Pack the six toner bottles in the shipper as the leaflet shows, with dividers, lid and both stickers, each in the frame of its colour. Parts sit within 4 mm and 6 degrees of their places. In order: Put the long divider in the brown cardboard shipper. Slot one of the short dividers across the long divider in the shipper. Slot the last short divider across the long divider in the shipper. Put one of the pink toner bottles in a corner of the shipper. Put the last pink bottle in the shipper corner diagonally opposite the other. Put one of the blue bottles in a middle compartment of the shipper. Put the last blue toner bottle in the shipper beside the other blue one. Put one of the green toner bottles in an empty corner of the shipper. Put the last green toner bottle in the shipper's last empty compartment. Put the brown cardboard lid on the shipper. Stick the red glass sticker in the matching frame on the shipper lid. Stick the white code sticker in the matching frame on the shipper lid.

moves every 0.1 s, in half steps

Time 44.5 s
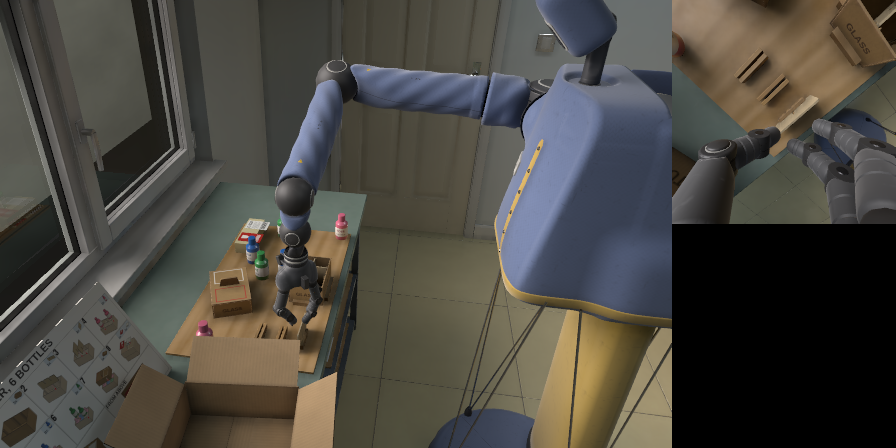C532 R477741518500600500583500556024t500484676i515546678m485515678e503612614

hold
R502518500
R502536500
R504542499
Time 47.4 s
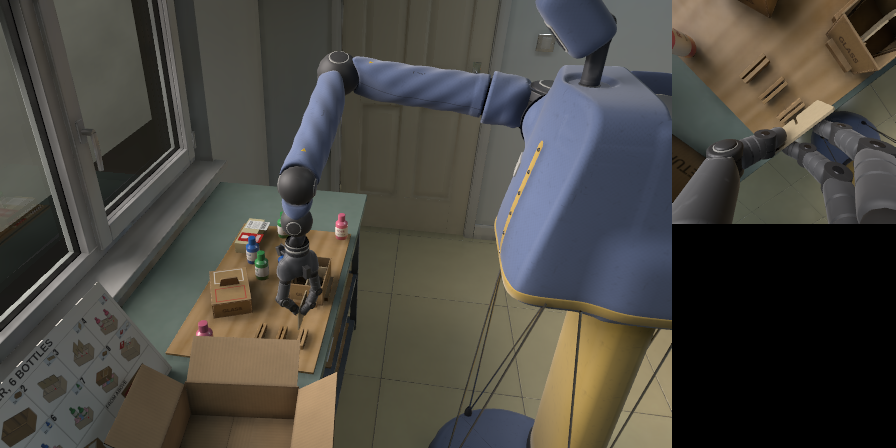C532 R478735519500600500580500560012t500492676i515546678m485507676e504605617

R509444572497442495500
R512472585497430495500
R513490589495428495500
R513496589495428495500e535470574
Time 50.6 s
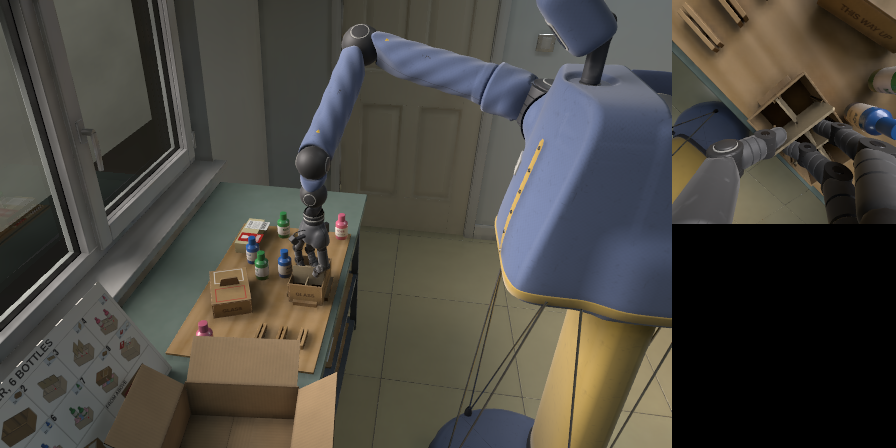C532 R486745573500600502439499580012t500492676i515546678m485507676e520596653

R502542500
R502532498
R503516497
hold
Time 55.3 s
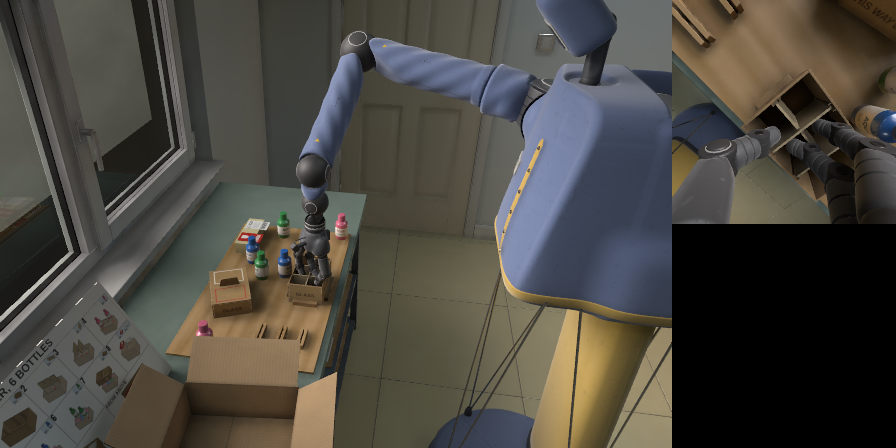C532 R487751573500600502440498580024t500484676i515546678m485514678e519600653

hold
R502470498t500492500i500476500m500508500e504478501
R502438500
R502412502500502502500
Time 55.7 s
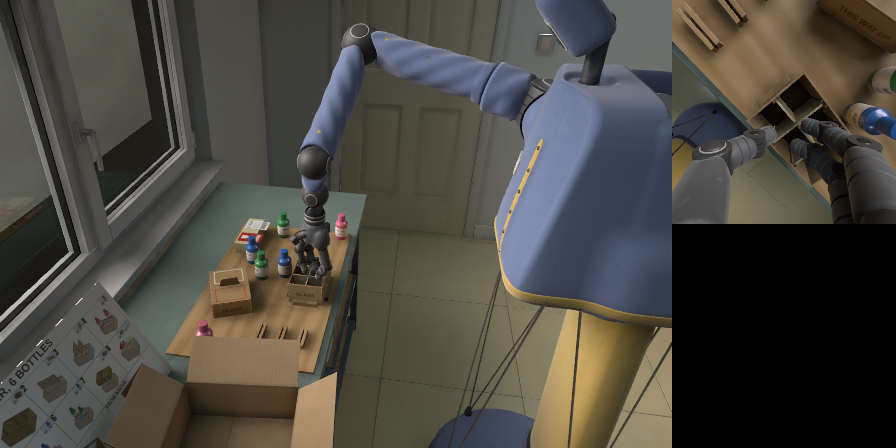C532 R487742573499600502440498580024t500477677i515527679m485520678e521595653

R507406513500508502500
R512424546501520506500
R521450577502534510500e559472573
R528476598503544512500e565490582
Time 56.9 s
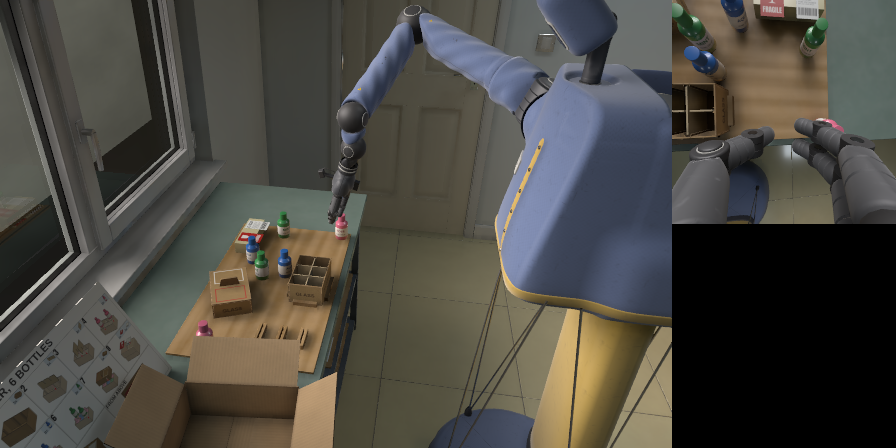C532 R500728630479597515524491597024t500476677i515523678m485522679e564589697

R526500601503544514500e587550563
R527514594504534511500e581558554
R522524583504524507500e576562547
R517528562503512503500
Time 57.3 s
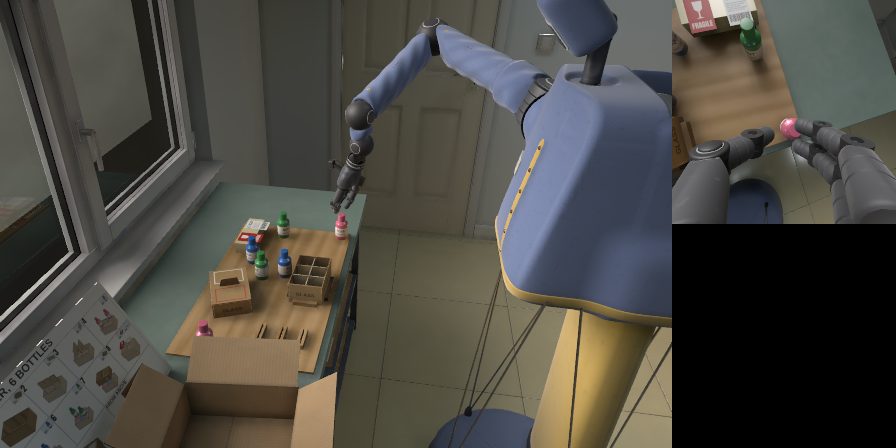C532 R506732653477595522551493586024t500476677i515523678m485522679e582601710

R511526541502504502500
R506516517
hold
hold
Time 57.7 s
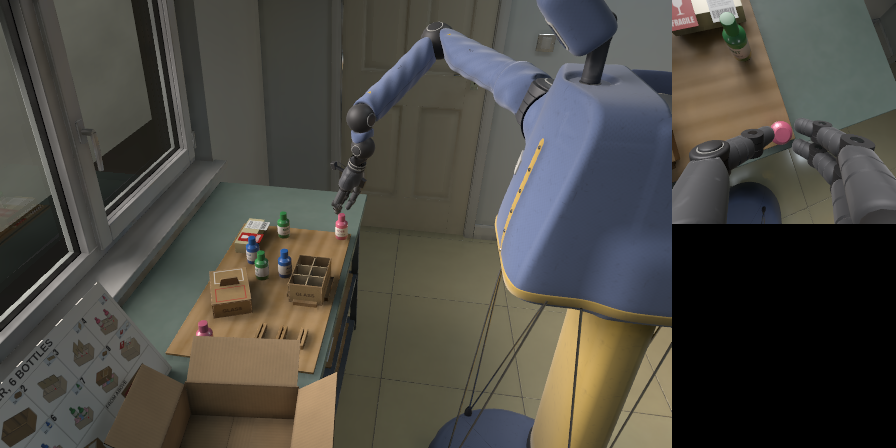C532 R507735657477594523551492585024t500476677i515523678m485522679e587605712

hold
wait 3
R501496496
hold
hold
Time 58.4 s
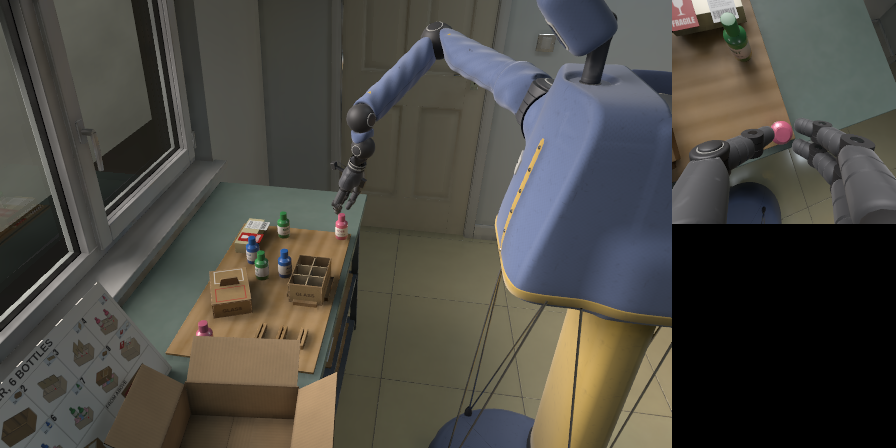C532 R507735656476594523551492585024t500476677i515523678m485522679e587604712

R500496498
hold
R502500498t500496500i500504500m500504500
R503520495e508530507
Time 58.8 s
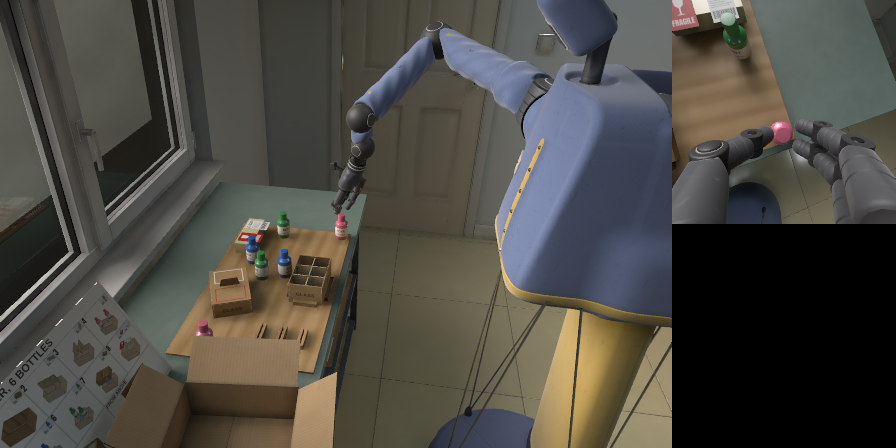C532 R507736656476594523551492585027t500474677i515524678m485524679e587605712

R503538495500498500500t500497500i500503500e510548508
R503544497e510542506
R502536498500498502500e505526503
R501518496e507514503
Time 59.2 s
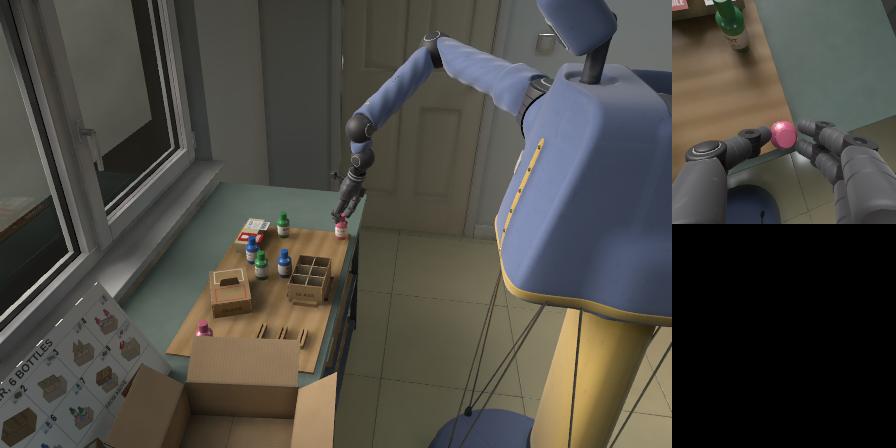C532 R507745656476594523550492586031t500472677i515526678m485526679e586612713

R503504495
R503498497500500500500
hold
Rt500504500i500495500m500495500
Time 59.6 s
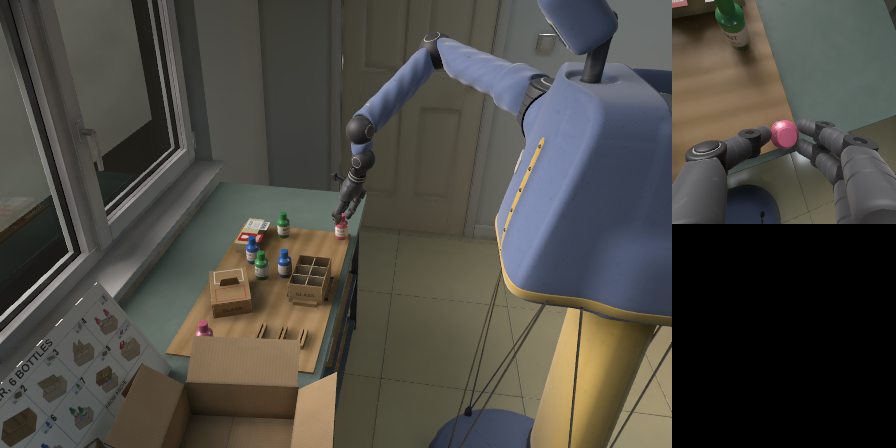C532 R507745656476594522550492586031t500472677i515526678m485526679e586613713

Rt500505500m500494500
Rt500505500i500495500m500494500
Rt500505500i500494500m500494500
Rt500505500i500495500m500494499
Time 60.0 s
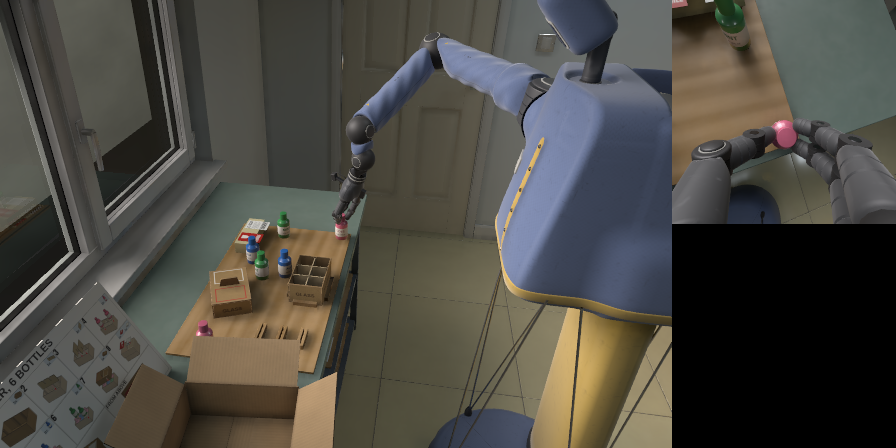C532 R507745656476594522550492586018t500479677i515519678m485520679e586613713

Rt500505500i500494500m500499499
Rt500500499i500494500
Rt500503499i500498499m500496499
Rt500506498i500496498m500492498
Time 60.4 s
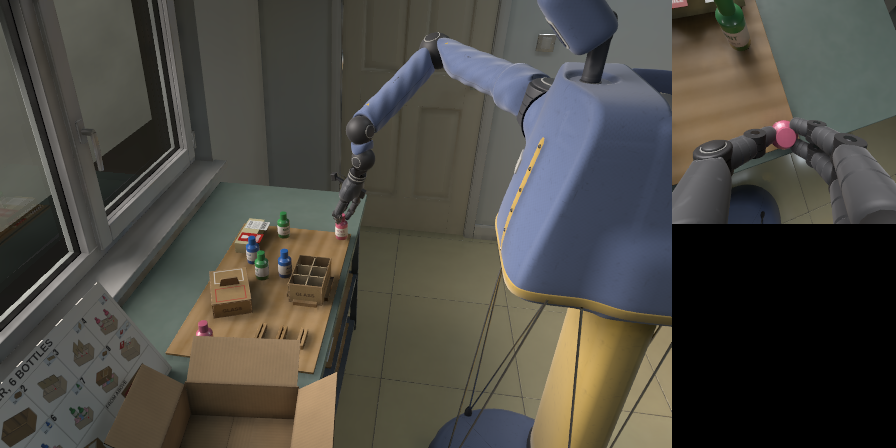C532 R507745656476594522550492586016t500479677i515517679m485519678e586613713

Rt500508498i500496498m500492498
R502492498i500495498
R502470498
R502444498t500507497
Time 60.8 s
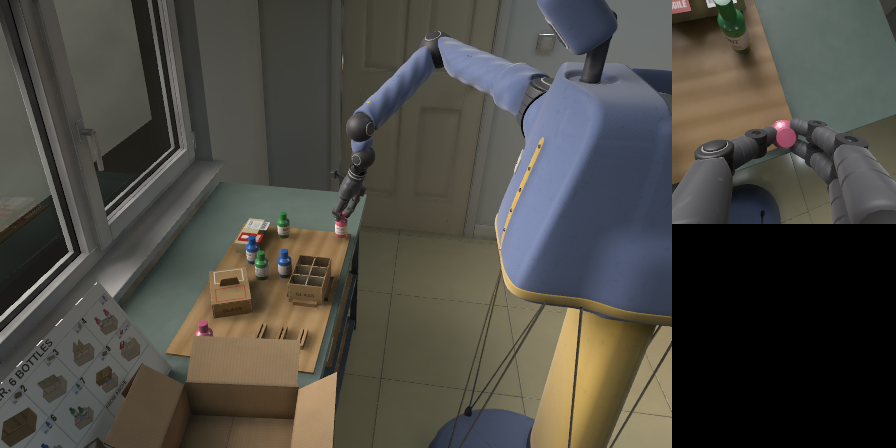C532 R507743656476594522550492586015t500480677i515516678m485519678e587612713

R502420498t500508497i500495498m500492498
R503408493t500509497i500494498e519462504
R493404479500498500500t500509496m500491497e503458497
R483410461500492500500t500510496i500493497e485460489
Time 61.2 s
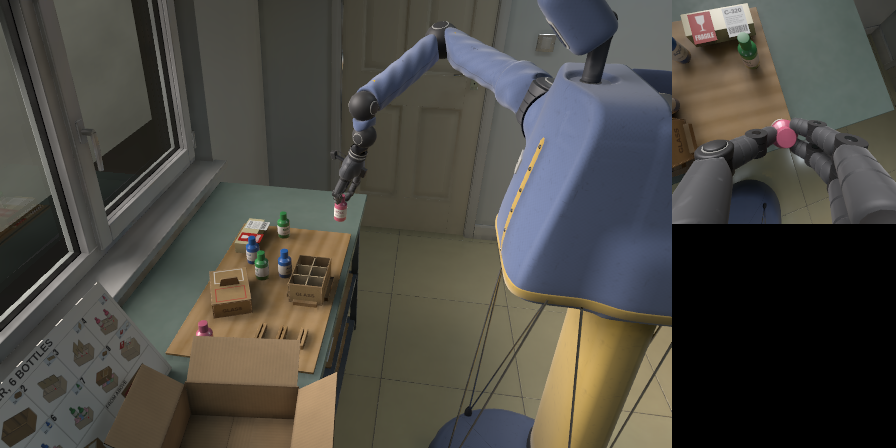C532 R506722653474594522549493587014t500481676i515516678m485518679e590604714

R472434437502488498500e454464477
R466462417502484498500e431474466
R460480408502482500500e422480460
R459492406500482500500e424488459
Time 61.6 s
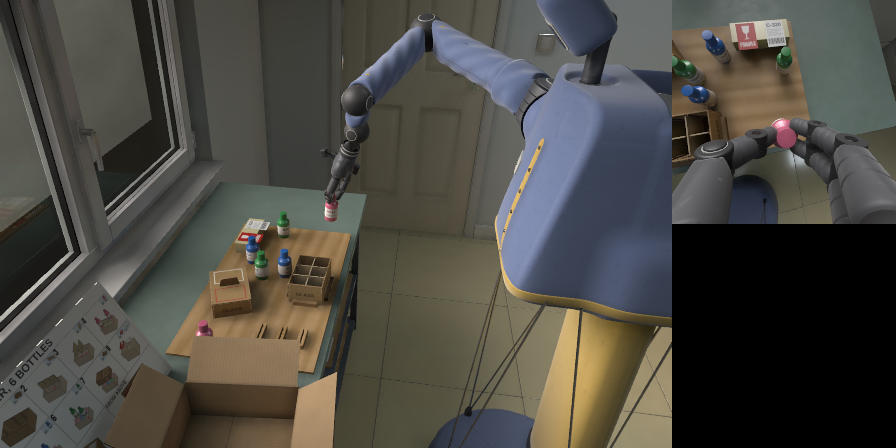C532 R498715636473594519538492592014t500481676i515516678m485518679e576597706

R461496406500482500500e423496455
R461496404500480500500e427494455
R459496405498480500500e430492450
R459496405498480500500
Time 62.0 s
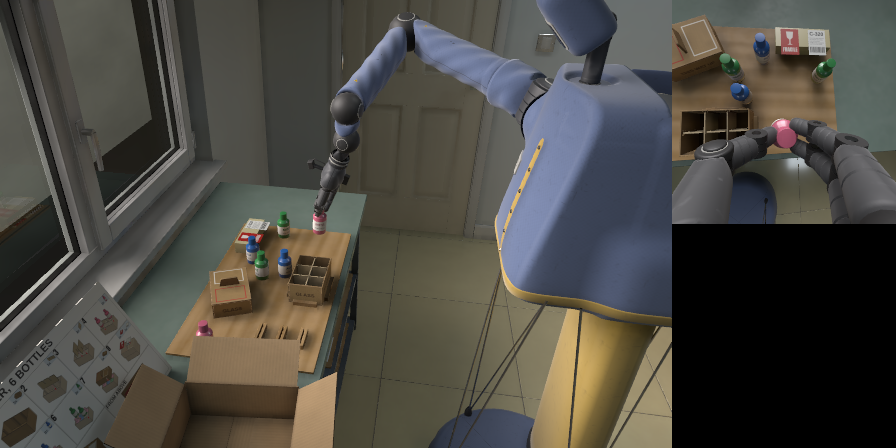C532 R489715618471594515526492596014t500481676i515516678m485518679e558594694

R459496407500480500500
R462498410500482502500
R469512421498484502500
R477530440498488500500e460522466
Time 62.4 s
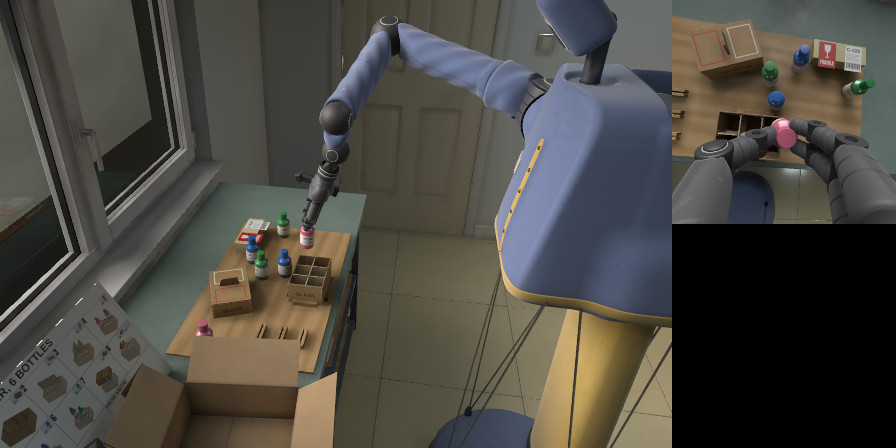C532 R480718598469594511511492599014t500481676i515516678m485518679e543595682

R486538466
R496536489500498502500
R504522499
hold
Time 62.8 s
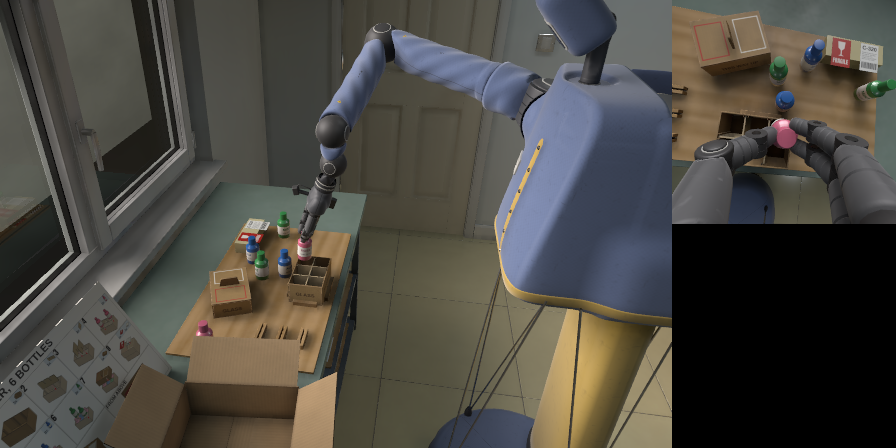C532 R479725595469594510510492599014t500481676i515516678m485518679e538600678

hold
hold
hold
hold
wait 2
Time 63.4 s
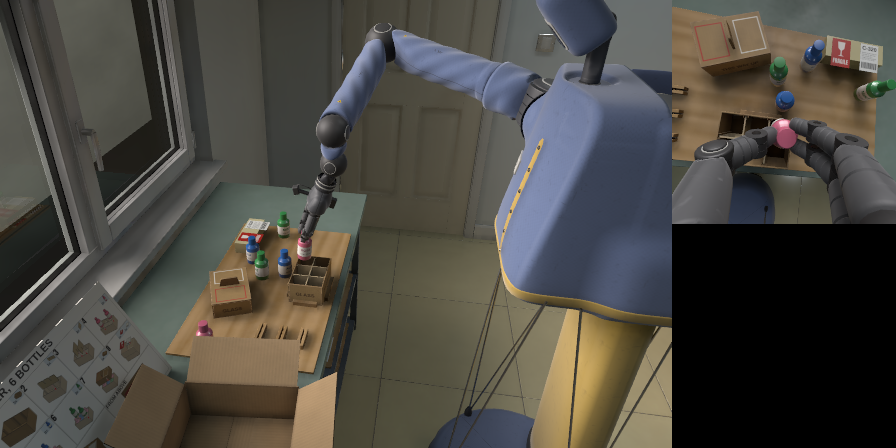C532 R479725595468594510510492599014t500481676i515516678m485518679e539600679

R503496497
hold
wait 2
R502506498499500496500
R503516495500500492500
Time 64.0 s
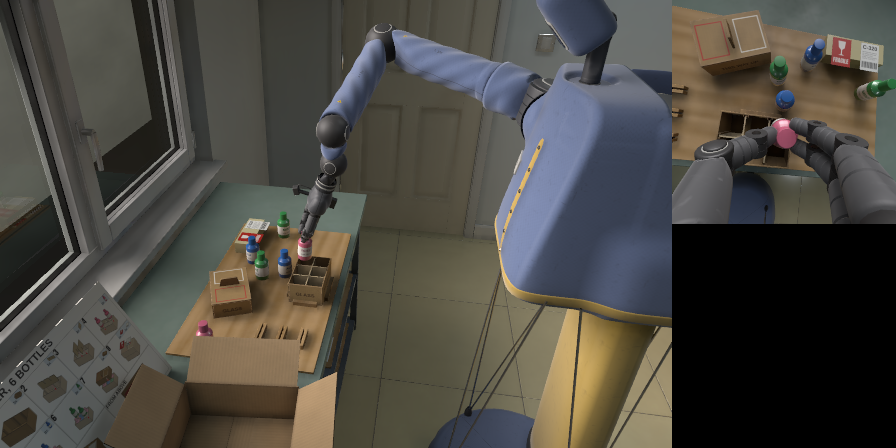C532 R479725595469594510510492599014t500481676i515516678m485518679e539600679

R501522496500500492500
R502526498
R502534498
R502542498
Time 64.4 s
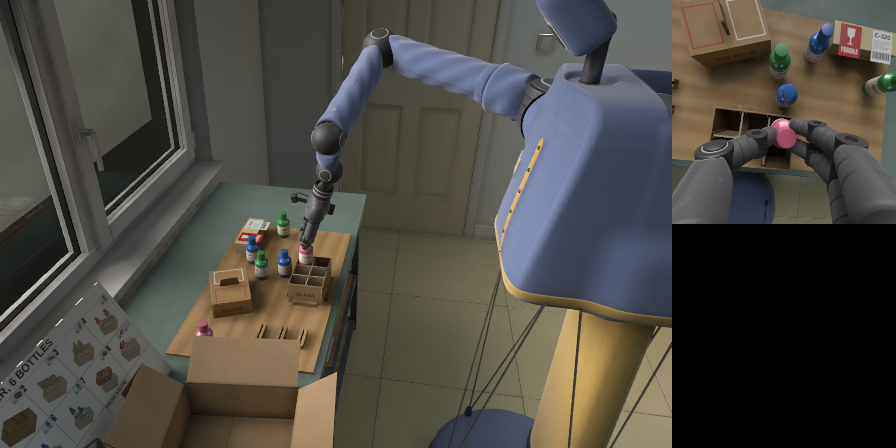C532 R479731595473596510509492599014t500481676i515516678m485518679e537604677

R502546498e496530499
R502544498
R503536497
R503526497
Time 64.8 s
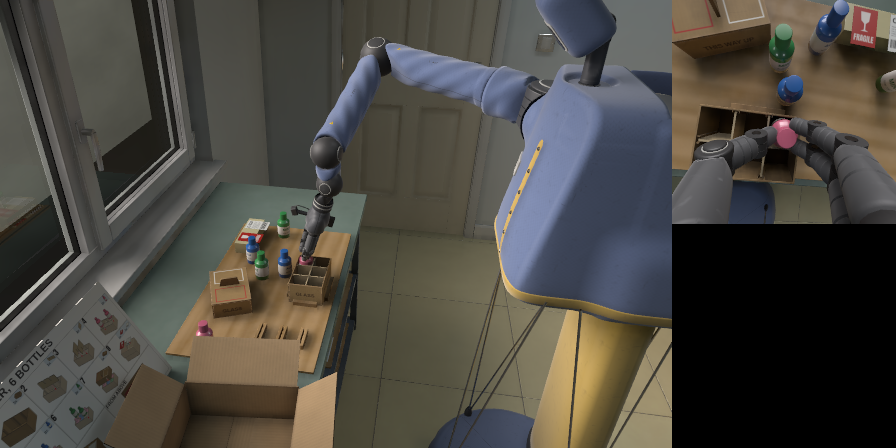C532 R479742595473596510509492599014t500481676i515516678m485518679e535610676

R502512498
hold
hold
Rt500507498i500495499m500493498
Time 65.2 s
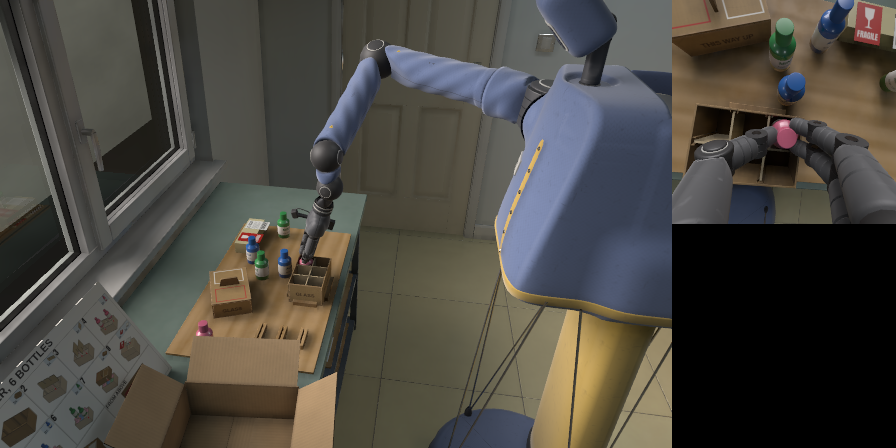C532 R479744595473596510509492599014t500481676i515516678m485518678e535612676

Rt500502499i500498499m500497499
Rt500499500i500501500m500501500
Rt500498500i500502500m500502500
Rt500497500i500503500m500503500
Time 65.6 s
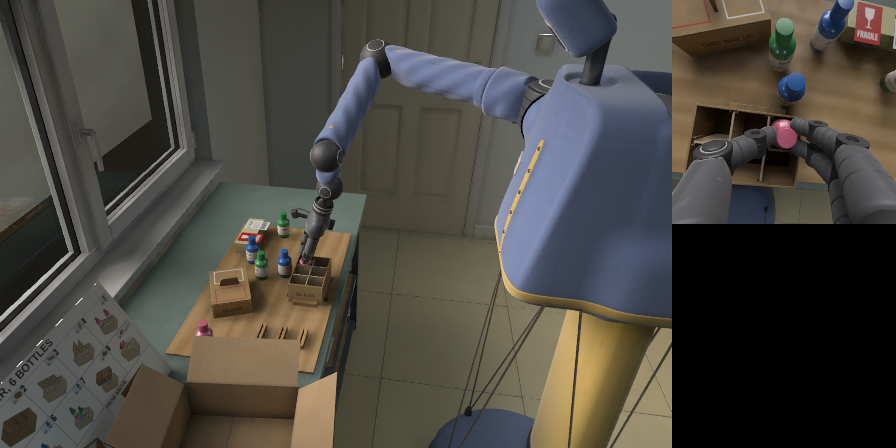C532 R479744595473596510509492599017t500479676i515518678m485520679e535612676

Rt500497500i500503500m500503500
Ri500503500m500503500
Rt500499500i500503500
R502492498
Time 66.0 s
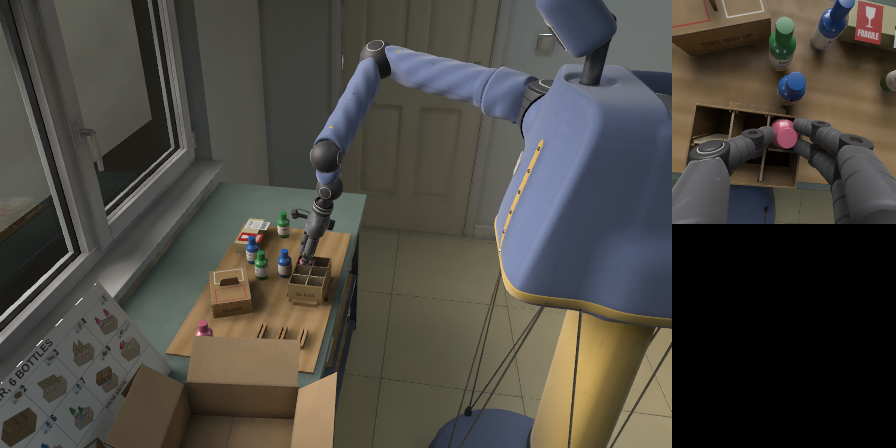C532 R479745595473596510509492599023t500477676i515521678m485523679e535612676

R502468498
R499442496m500499499
R488424482500498500500
R475424460500494500500e485458477
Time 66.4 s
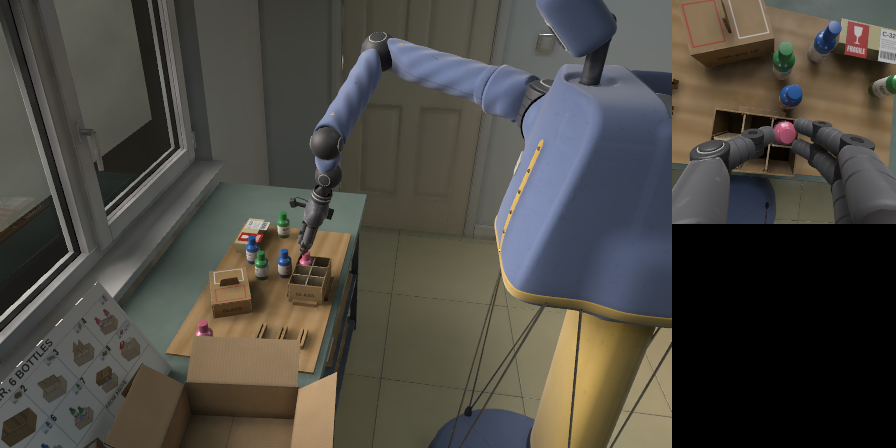C532 R477732592473596509508493599023t500477676i515522678m485522678e536606676

R453448436500490502500t500499500e466470456
R439480419500488502500e449494435
R434496412500488502500e446504428
R434496412499488504500
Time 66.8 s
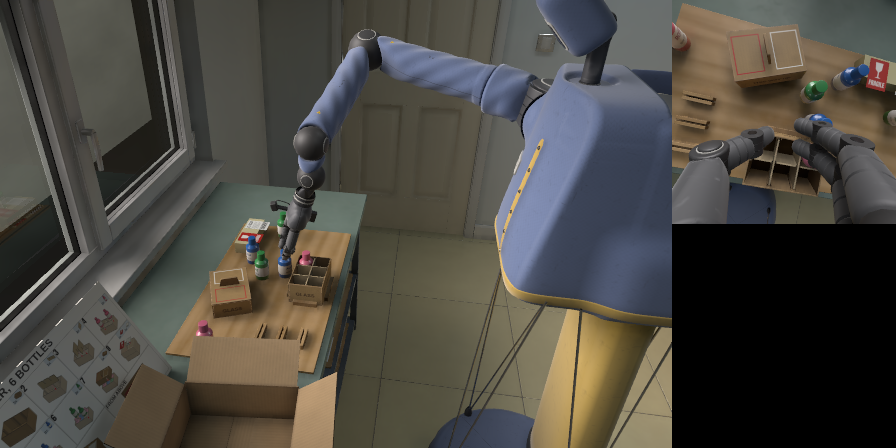C532 R464728575471595507499493600024t500476676i515522678m485522678e525602663

R436496414499488504500
R438496413499488504500
R436498412499488504500
R436498412499488504500
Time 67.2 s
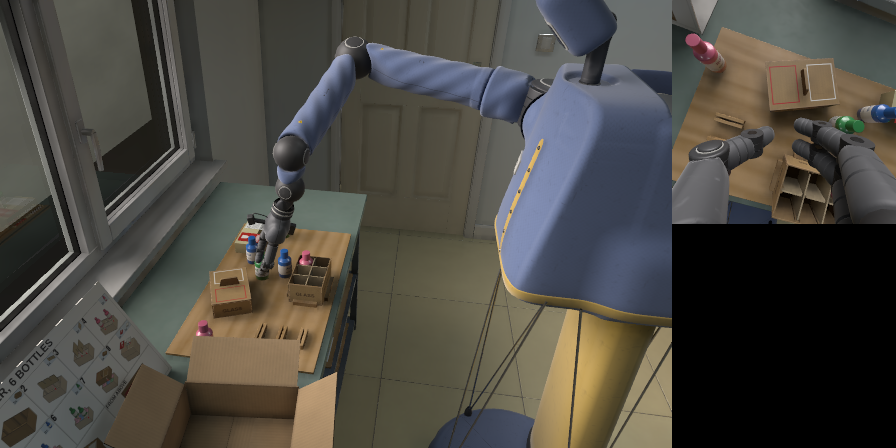C532 R449728556469595504491493599024t500476676i515522678m485522678e515604647

R434496412499488504500
R434496412499486504500e464508420
R436498414499486504500
R436498412499488506500
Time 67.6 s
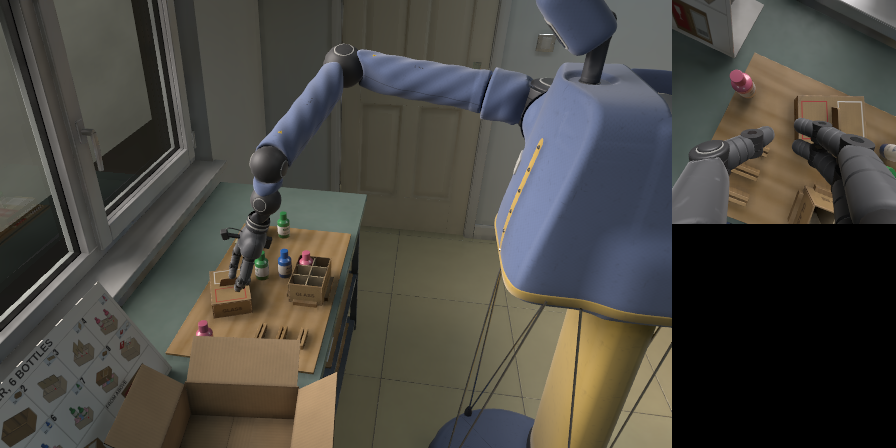C532 R436728539467594500482493598024t500476676i515522678m485522678e508605629

R436500414499488506500
R436500414499488504500
R440512421499490504500
R448524429499494504500
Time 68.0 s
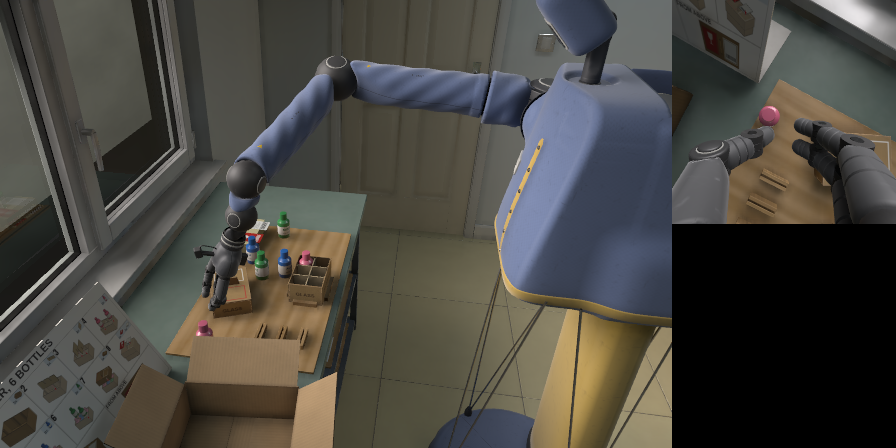C532 R420730519465594497474493596024t500476676i515522678m485522678e502608611

R462530447
R476528464
R488516484500500502500
hold
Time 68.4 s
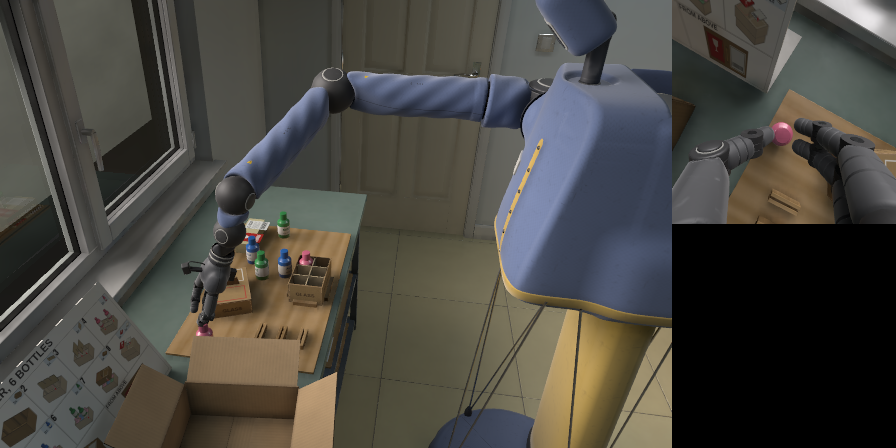C532 R415735513464593497473493596024t500476676i515522678m485522678e500614601

hold
hold
hold
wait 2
R503520495t500497500i500504500m500504500
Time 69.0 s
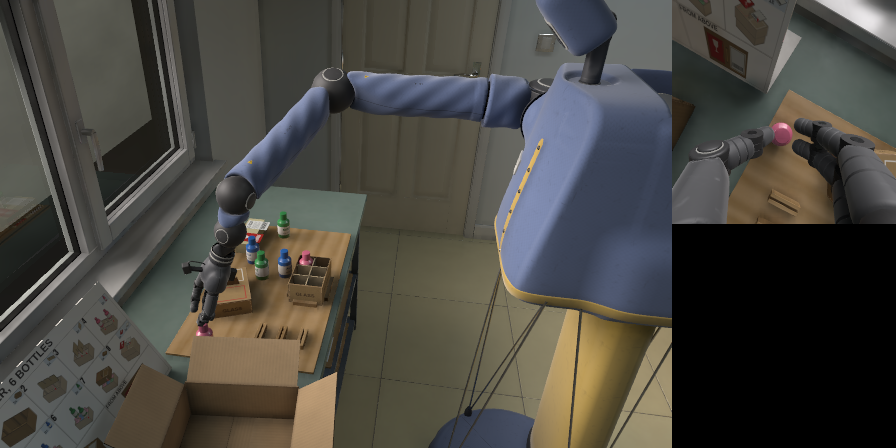C532 R415735513464593497473493596024t500476676i515522678m485522678e500614601

R505542495
R505546495
R502534498
R504520499
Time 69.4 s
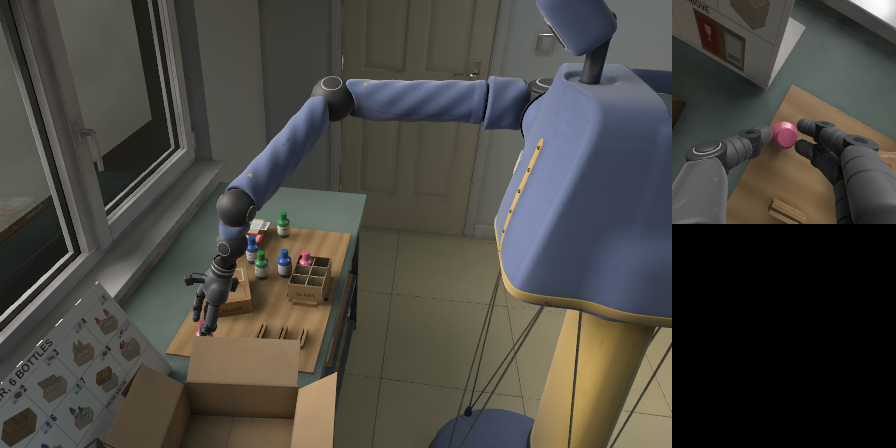C532 R416744512464593497473493596031t500473676i515526678m485526678e500620599

hold
hold
hold
Rt500504500i500496500m500497500
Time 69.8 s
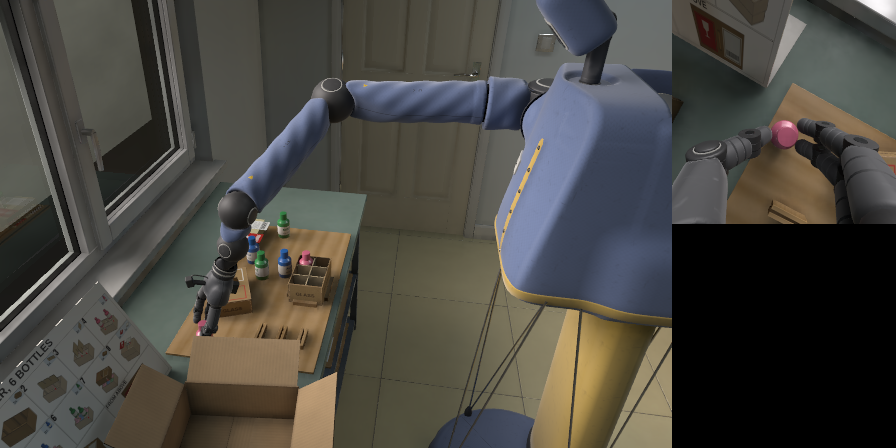C532 R416745512464593497473493596031t500473676i515526678m485526678e500620599

Rt500505500i500495500m500496500
R502498498i500495500m500496500
Rt500505500i500495500m500496500
Rt500505500i500495500m500496500
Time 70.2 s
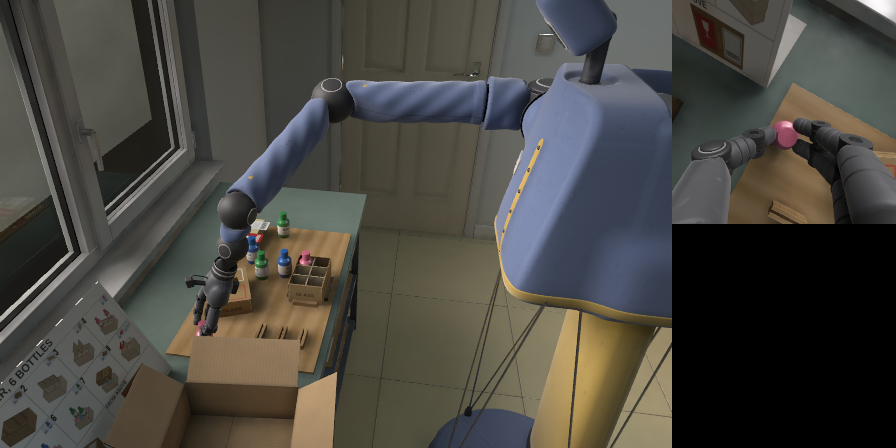C532 R416745512464593497473493596019t500479676i515520678m485521678e500620599

Rt500505500i500495500m500496500
Rt500500501i500499500m500496500
Rt500502499i500498499m500499500
Rt500506497i500495498m500496498
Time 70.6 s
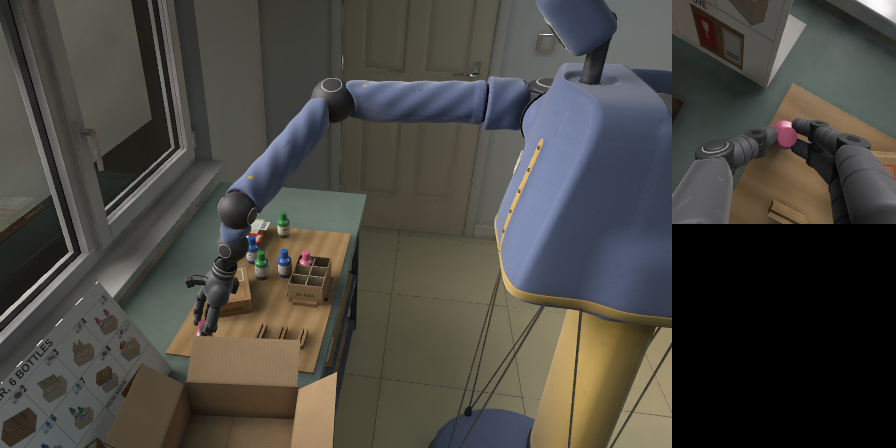C532 R416745512464593497473493596017t500480677i515519679m485520678e500620599

Rt500509496i500493497m500495498
R502494498t500507497i500495498m500496498
R502472498i500494498m500495498
R502444498t500507498
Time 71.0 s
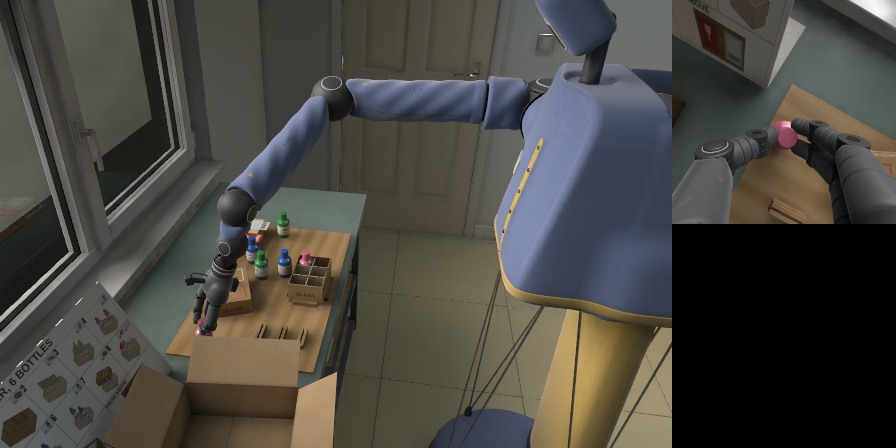C532 R416744512464593497473493596015t500482676i515518678m485520678e500619599

R502418500t500508497i500494498m500494498
R506404501t500509497i500493498m500493498
R518402508
R533410521500502500500
